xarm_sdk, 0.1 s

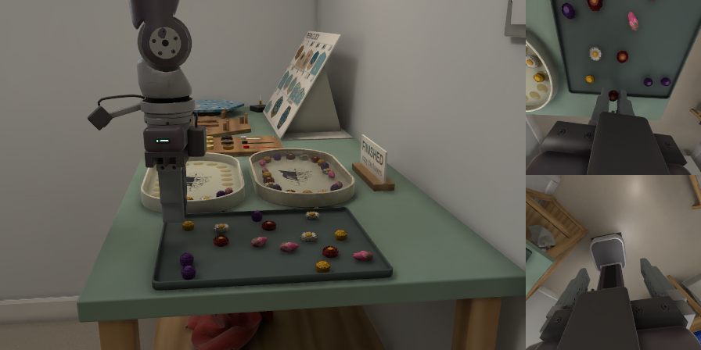R 333 -107 234, 0 0 -100, 0 -100 0, 94. L 294 358 53, 1 0 -100, 44 -90 0, 18. Base. Camera 708 -193 304, -43 86 -28, 89 45 -1
right.set_servo_cartesian([333.3, -106.7, 234.0, 180.0, 0.1, 0.0])
right.set_gripper_position(850)
left.set_servo_cartesian([293.7, 357.6, 53.5, 179.7, -0.5, 26.0])
left.set_gripper_position(165)
base.move(0.0, 0.0, 0.0)

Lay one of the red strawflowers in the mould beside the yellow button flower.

right.set_servo_cartesian([333.4, -106.3, 234.1, 180.0, 0.1, 0.0])
left.set_servo_cartesian([263.8, 396.1, 55.3, 180.2, -0.2, 18.7])
left.set_gripper_position(153)
